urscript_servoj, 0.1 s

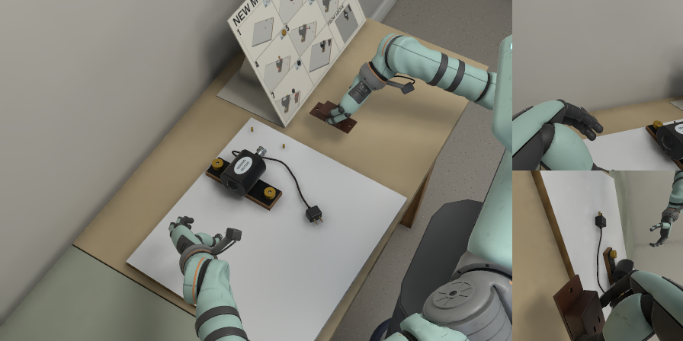R joints 12 39 1 111 89 -81 -55, 475 -279 77, 52 -7 -85, 12 99 -1, 22, tips 13 15 104, 12 61 105, 6 38 53. L joints 57 68 -63 102 77 -24 72, 557 157 153, -1 -71 -70, -100 2 0, 50, tips 13 -8 104, 18 -70 105, 4 -71 105. Torso joints 223. Base. Camera 142 731 1336, 27 -51 -82, -88 -47 0
servoj([0.2019, 0.6731, 0.0129, 1.9364, 1.5452, -1.4165, -0.9631]) # right
rq_move(184) # right
set_thumb([0.013, 0.015, 0.104]) # right
set_index([0.012, 0.061, 0.105]) # right
set_middle([0.006, 0.038, 0.053]) # right
servoj([1.0031, 1.1838, -1.0989, 1.7826, 1.3443, -0.4147, 1.2480]) # left
rq_move(96) # left
set_thumb([0.013, -0.008, 0.104]) # left
set_index([0.018, -0.070, 0.105]) # left
set_middle([0.004, -0.071, 0.105]) # left
set_torso([0.223])
set_base([0.000, 0.000, 0.0000])

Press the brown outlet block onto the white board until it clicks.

servoj([0.2909, 0.5968, -0.0881, 1.9336, 1.4199, -1.4193, -0.8639]) # right
rq_move(233) # right
set_thumb([0.014, 0.037, 0.099]) # right
set_index([0.015, 0.042, 0.100]) # right
servoj([1.0018, 1.1832, -1.0995, 1.7817, 1.3447, -0.4127, 1.2459]) # left
rq_move(95) # left
set_index([0.018, -0.071, 0.105]) # left
set_base([0.000, 0.000, 0.0005])
